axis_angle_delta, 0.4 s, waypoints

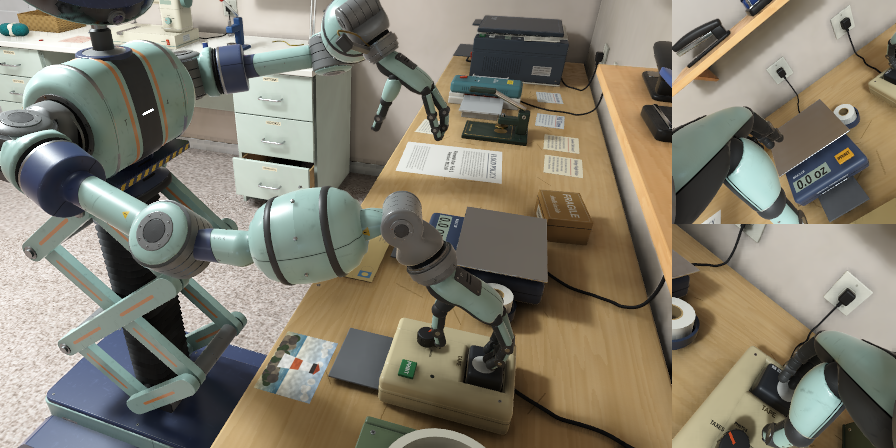R 794 -232 83, -1 -1 -100, 100 6 -1, 51, tips 15 12 124, 20 78 126, 3 78 127, -12 82 122. L 618 96 261, 0 0 -100, -100 0 0, 96, tips 15 12 123, 21 -106 124, 4 -106 125, -13 -107 122. Camera 799 -791 602, -29 80 -52, 94 34 0

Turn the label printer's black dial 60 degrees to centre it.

right position: -3.9 1.3 1.2; rotation: 0.01 0.03 1.00 13.6; gripper: 5.4; thumb: 0.0 0.0 0.0; index: 0.1 0.4 -0.1; middle: 0.0 0.3 -0.2; ring: 0.0 0.0 0.0
left position: -0.1 0.0 0.0
